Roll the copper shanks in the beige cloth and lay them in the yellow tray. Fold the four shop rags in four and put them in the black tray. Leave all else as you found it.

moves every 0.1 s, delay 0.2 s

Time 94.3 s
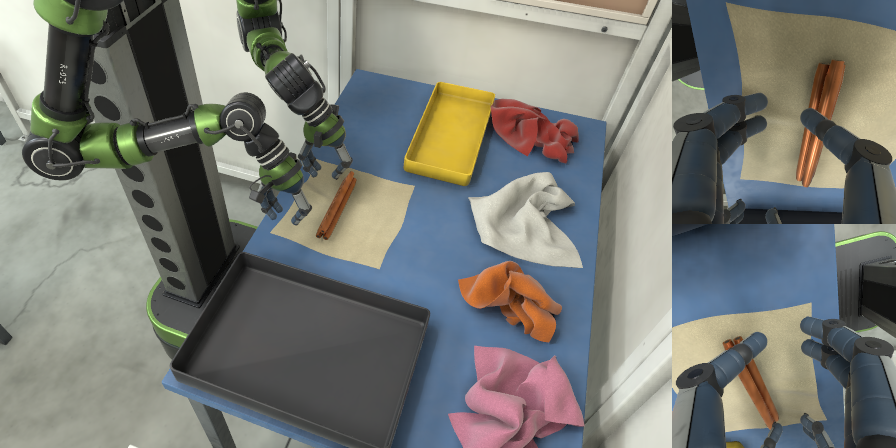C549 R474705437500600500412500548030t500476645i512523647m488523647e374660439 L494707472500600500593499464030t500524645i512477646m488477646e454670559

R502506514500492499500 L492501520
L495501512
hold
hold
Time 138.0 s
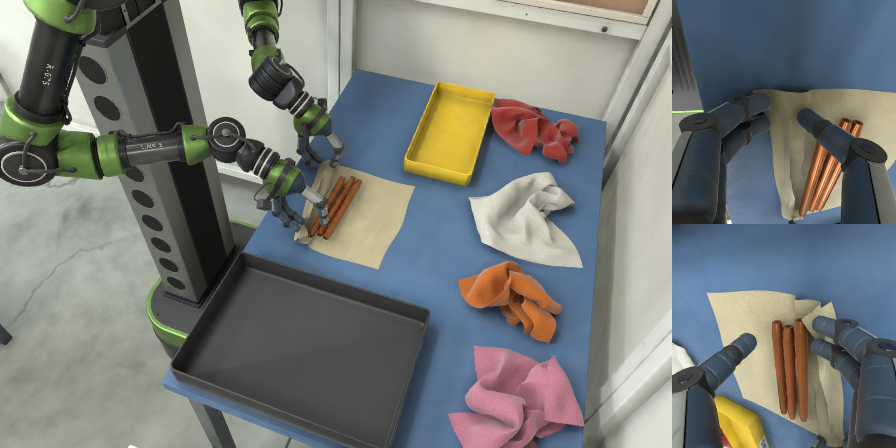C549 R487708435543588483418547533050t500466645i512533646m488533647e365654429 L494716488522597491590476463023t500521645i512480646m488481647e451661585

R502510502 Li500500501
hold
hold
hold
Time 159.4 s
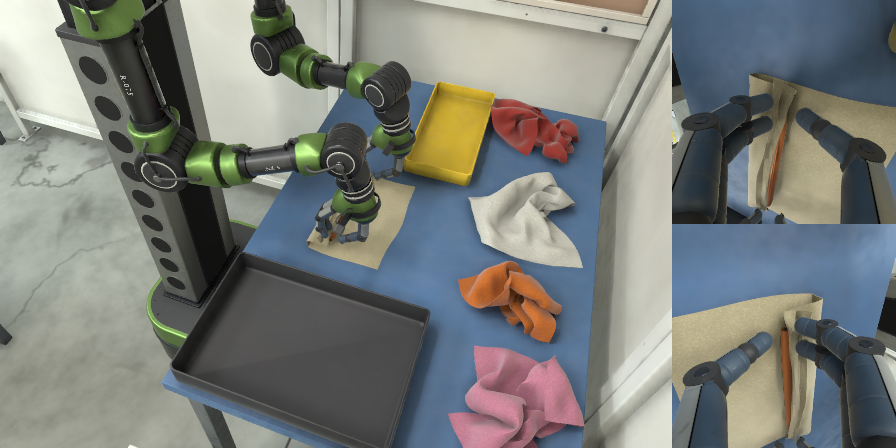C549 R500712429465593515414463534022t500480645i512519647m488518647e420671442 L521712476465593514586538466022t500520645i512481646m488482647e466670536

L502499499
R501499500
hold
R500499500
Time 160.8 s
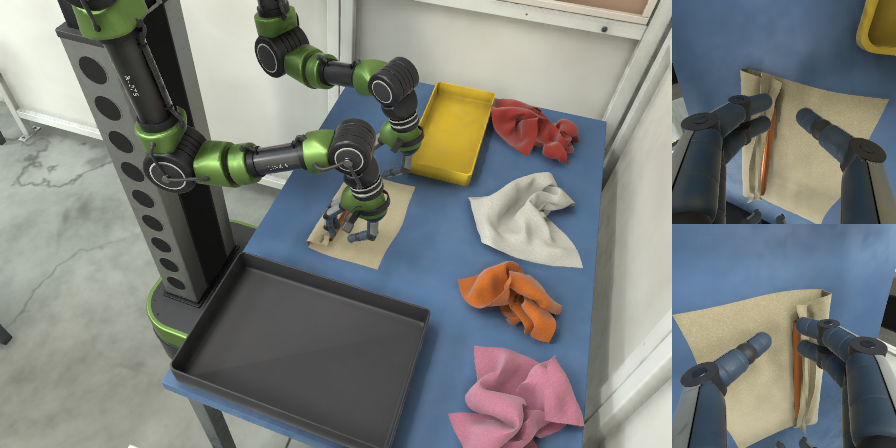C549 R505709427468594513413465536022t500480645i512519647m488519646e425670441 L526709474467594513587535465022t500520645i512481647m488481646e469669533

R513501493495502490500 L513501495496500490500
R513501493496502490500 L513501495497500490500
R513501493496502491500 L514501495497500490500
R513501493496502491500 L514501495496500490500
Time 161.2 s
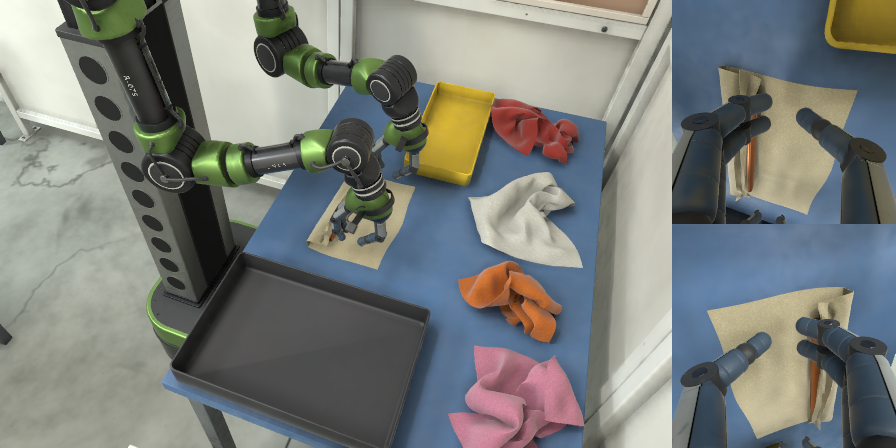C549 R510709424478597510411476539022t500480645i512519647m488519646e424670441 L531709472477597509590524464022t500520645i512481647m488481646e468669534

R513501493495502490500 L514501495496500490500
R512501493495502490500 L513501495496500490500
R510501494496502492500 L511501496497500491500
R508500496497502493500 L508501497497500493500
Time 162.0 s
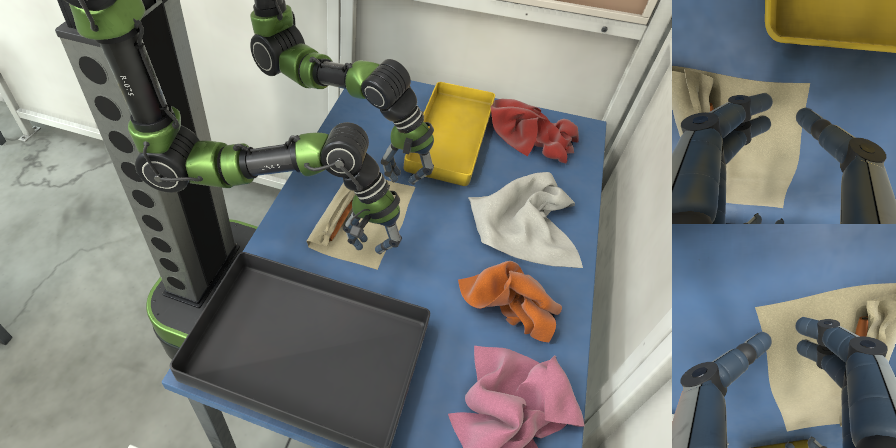C549 R518710420496600502411496544022t500480645i512519647m488519646e421671442 L539710469496600501593504463022t500520645i512481647m488481646e466670536

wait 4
R499499501
hold
hold
R499501501t500501500i500499500m500499500 L499502500t500498500i500502500m500501500
R499504501t500505499i500496499m500496499 L499504500t500495498i500504499m500504499
R499508501t500501500i500499500m500499500 L499508499t500498500i500502500m500501500
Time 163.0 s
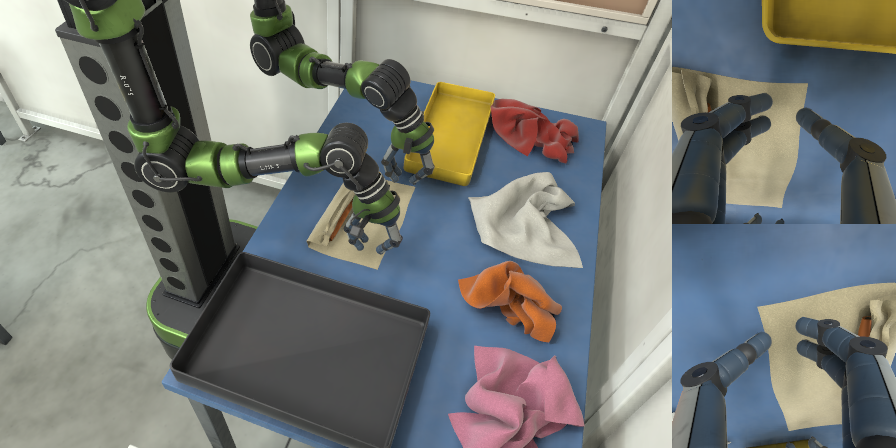C549 R518710420497600502411496545022t500480645i512519647m488519646e421671442 L540710469497600501593503463022t500520645i512481647m488481646e466670536

R500511501t500505499i500495499m500496499 L500511499t500500501m500501500
R500513501t500499501i500500501m500500501 L500512499t500502501i500499500
R500513501 L499512499
R500511501499499500500 L499511499
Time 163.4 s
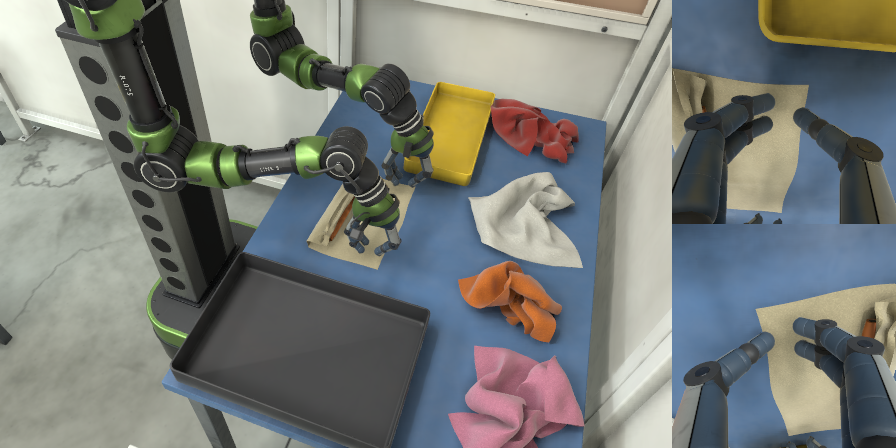C549 R518712420497600502411496545015t500484645i512516646m488516646e420671442 L540713469497600501593503463018t500518646i512483647m488483646e466670536

R500508501i500501500 L499509499
hold
R499502501
hold
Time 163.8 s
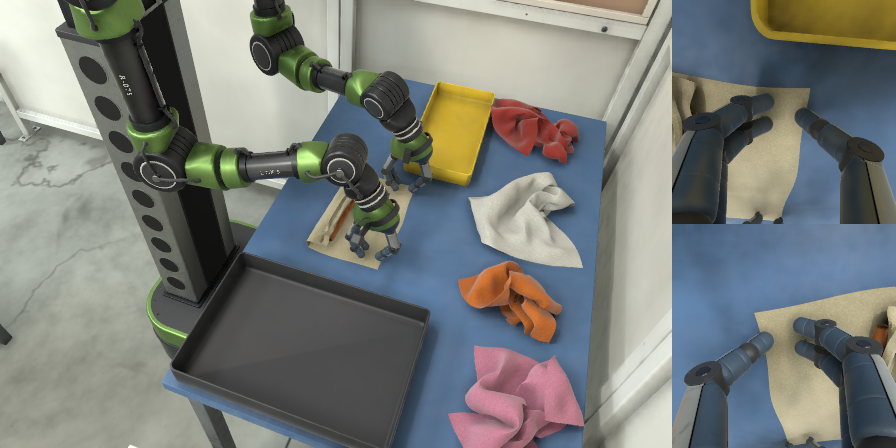C549 R518716420497600501410496544018t500482646i512517647m488517647e420671442 L540716468497600501593504463019t500519646i512483646m488483646e466670536

hold
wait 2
R500501500 L499501500
R500502500 L499502500
R500502500 L499503500
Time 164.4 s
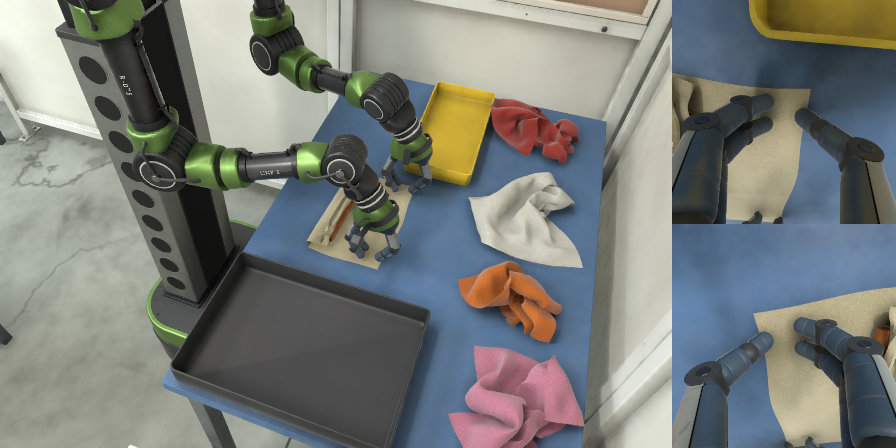C549 R518716420497600501410497544018t500482646i512517647m488517647e420671442 L540717468497600501593503463019t500519646i512483646m488483646e466670536

R499502500 L499503501
R499503500 L499503501
hold
hold
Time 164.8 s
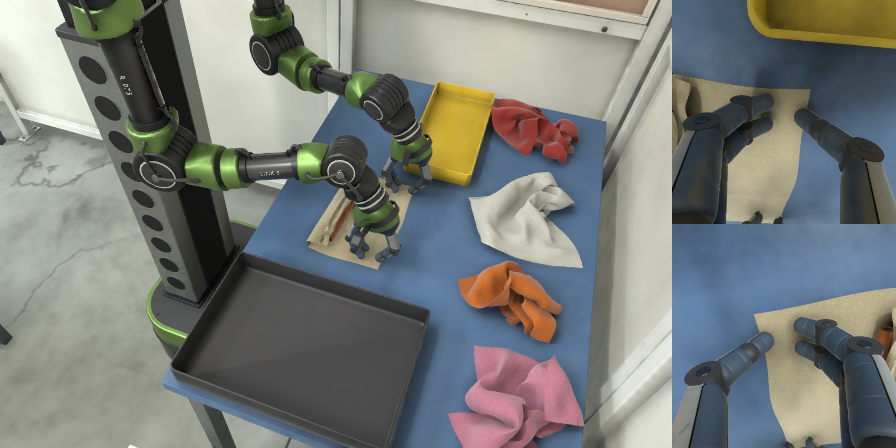C549 R519717420497600501410497544018t500482645i512517647m488517647e420671442 L540717468497600501593503463018t500518645i512483646m488483646e466670536

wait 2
R498502501t500504501i500494500m500494500 L498502501t500496500i500504500m500504500
R497502501 L497502501
R496502502t500504501i500494500m500494500 L496502502i500504500m500504500
R495502502t500505500i500494499m500494499 L496502502t500497501i500505500m500504500
R494502502t500505500i500494500m500494500 L495502502t500497501m500504500
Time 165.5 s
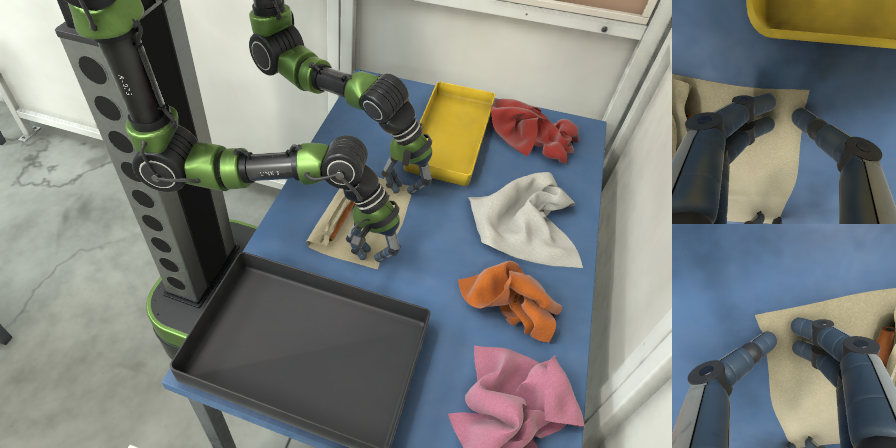C549 R519717420497600501410497544011t500486645i512514647m488513647e420671442 L540717468497600501593503463012t500515645i512485646m488485646e466670536

R495502502t500505500i500495500m500494500 L495502502t500497501i500505500m500504500
R495502502t500504500i500495500m500495500 L495502503t500496500i500505500m500504500
R495502502t500504501i500494500m500494500 L496502503t500496500i500505500m500504500
Rt500504501i500494500m500495500 L496502503t500496500i500505500m500504500
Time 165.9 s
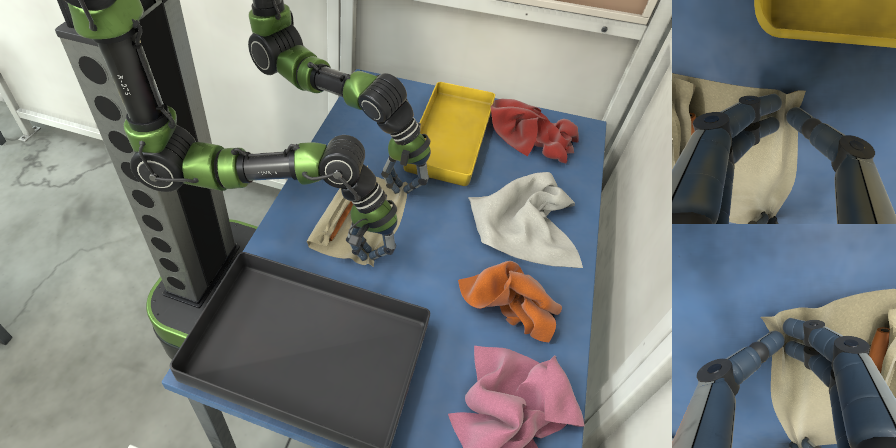C549 R517717421497600501410497544000t500492645i512507647m488507647e419671442 L539717468497600501593503463004t500510645i512490646m488490646e465670537

Rt500505500 L497502502t500497501i500505500m500505500
Rt500509495i500492496m500492496 Lt500496501i500505500m500505500
Rt500518490i500485492m500485492 Lt500501500i500506500m500506500
R498502501t500523486i500480489m500479489 Lt500498499i500503499m500502499
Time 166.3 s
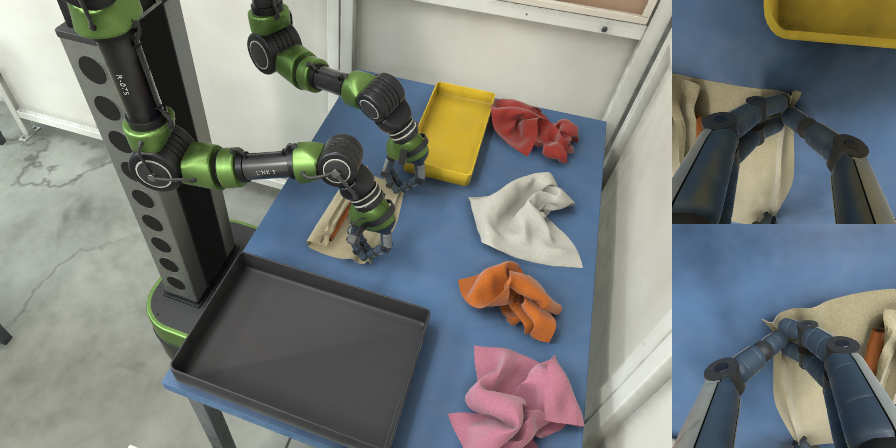C549 R517717421497600501410497544000t500495647i512504648m488504648e418671442 L538717469497600501593503463000t500507645i512494647m488493647e465670538

Rm500481490 Lt500489495i500509496m500509496
Lt500480490i500515492m500514492
R499502500 Lt500476486i500519490m500519490
hold
hold
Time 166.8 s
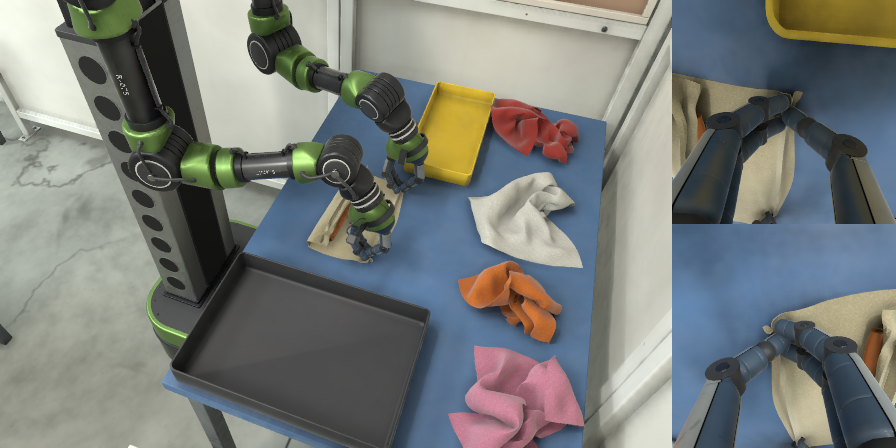C549 R516717421497600501410497544000t500498645i512500646m488501646e418671442 L538717469497600501593503463000t500506645i512496647m488496647e465670538

hold
Lt500478488
hold
R498501500 L499500502
R497498501 L498498502
R496496501 L496495503
R495493502 L495492503
R494490502 L495490503
R494489503 L495490502
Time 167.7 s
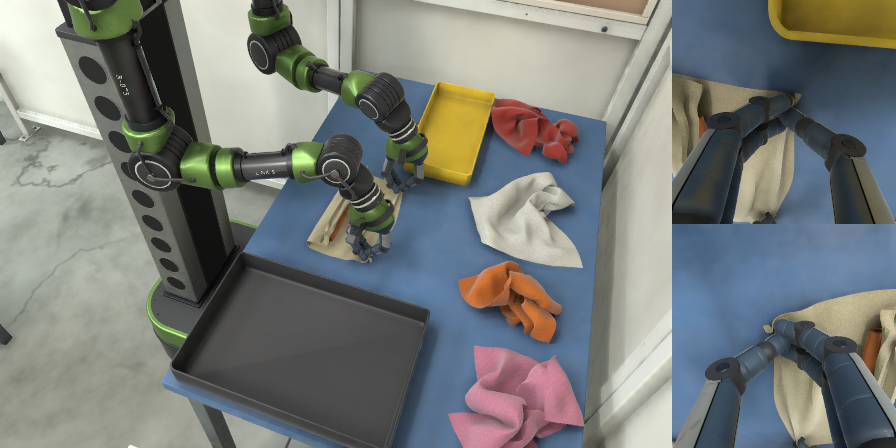C549 R516717421497600501410497544000t500498644i512500646m488501646e417671442 L537717469497600501593503463000t500505645i512496647m488496647e464670538

R495489502 L495490502
R495490502 L495490502
R496490502 L495490502
R496491502 L496491502
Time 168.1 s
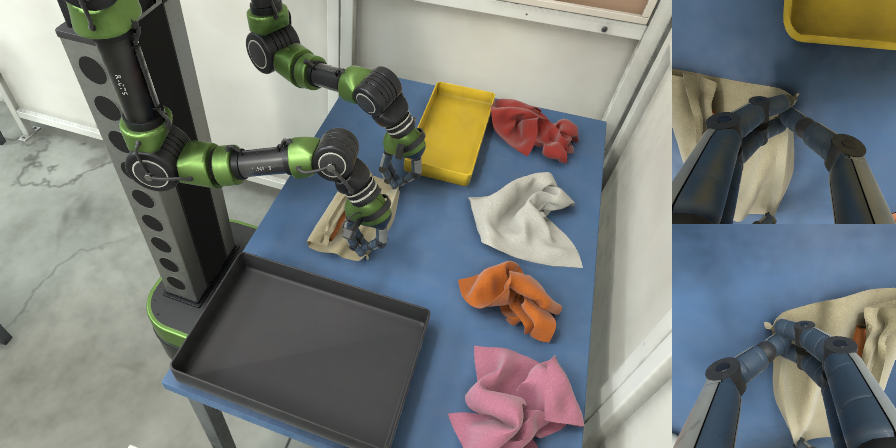C549 R514714422497600501410497544000t500498644i512500646m488501646e416671442 L536714470497600501593503463000t500505645i512496647m488496647e463670539

L497493501
R498496501
hold
hold
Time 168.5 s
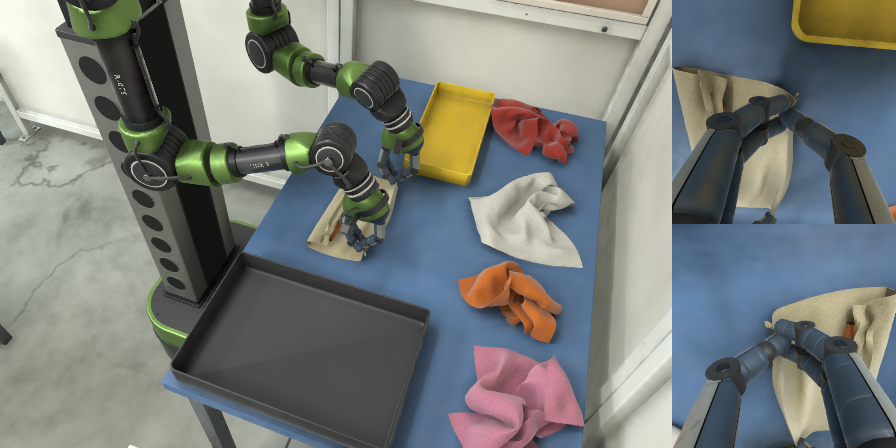C549 R513711422497600501410497544000t500498644i512500646m488501646e415671443 L535711470497600501593503463000t500505645i512496647m488496647e463670539

L499500501
R499500500
hold
hold
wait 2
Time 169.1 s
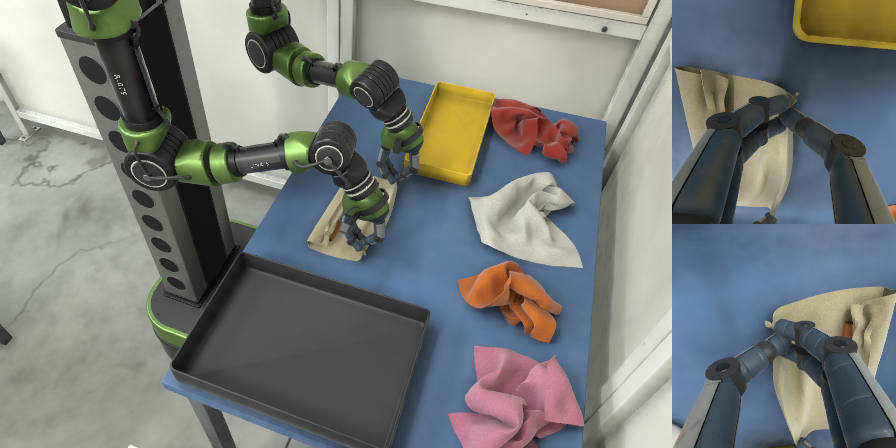C549 R513711422497600501410497544000t500498644i512500646m488501646e415671443 L535711470497600501593503463000t500505645i512496647m488496647e463670539

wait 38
R497496502500500499500 L497496501500500499500
R494493503500500498500 L494493502500500498500
R490489504499500497500 L489489504499500497500
R487486505499501496500 L486486506499500497500
R485485506498501496500 L483485507499500496500
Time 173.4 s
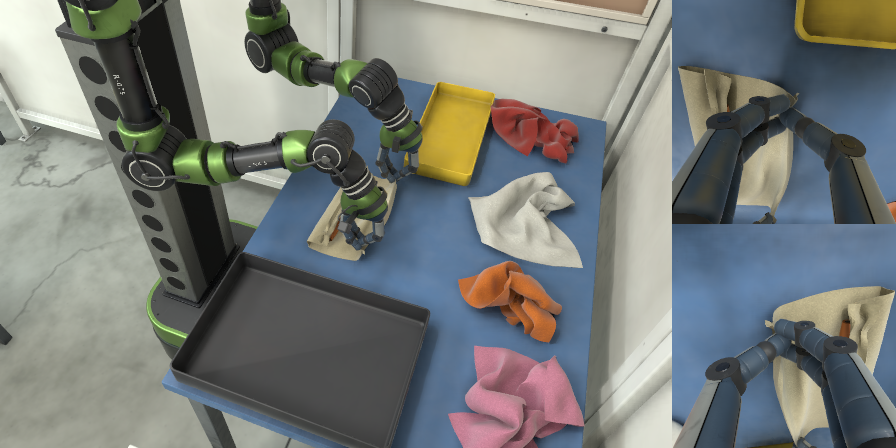C549 R512710423498600501410498544000t500498644i512500646m488501646e414671443 L534710471498600501593502463000t500505645i512496647m488496647e462670540

R483485507498500496500 L483485507499500496500
R482487508498500496500 L481487507498500495500
R481489508498500495500 L481488508498500495500
R480491508498500495500 L479491509498500495500
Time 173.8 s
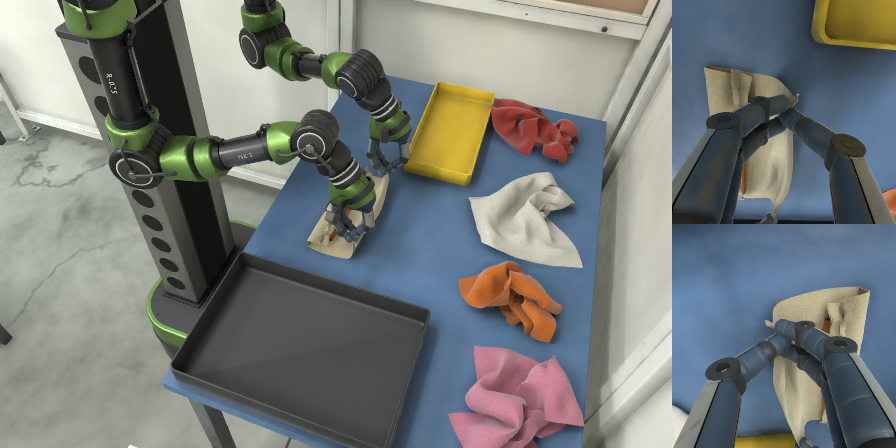C549 R508705425502600499410503544000t500498644i512500646m488501646e408670443 L529705473502600500593498463000t500505645i512496647m488496647e459671544

R479493509498500495500 L478492509498500495500
R478495509498500495500 L478495509498500495500
R478497509497500494500 L478497509498500494500
R478500509497500494500 L478500510498500494500
